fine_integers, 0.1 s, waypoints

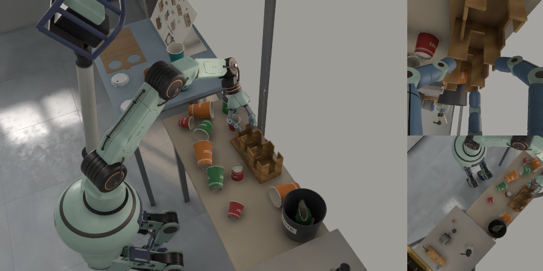R 517 213 136, 24 -53 -81, 97 10 23, 58, tips 0 -37 146, 32 19 146, -32 18 147. Base. Camera 249 -868 1437, 5 63 -77, 99 -15 -6
51725,21296,13606,17725,18276,-2982,5760,0,-3670,14638,3214,1861,14629,-3181,1802,14704,0,0,0

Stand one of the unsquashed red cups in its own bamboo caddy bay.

49775,28621,10937,18164,16598,-3041,5779,0,-3611,14630,3225,1876,14627,-3176,1791,14710,-36,0,2
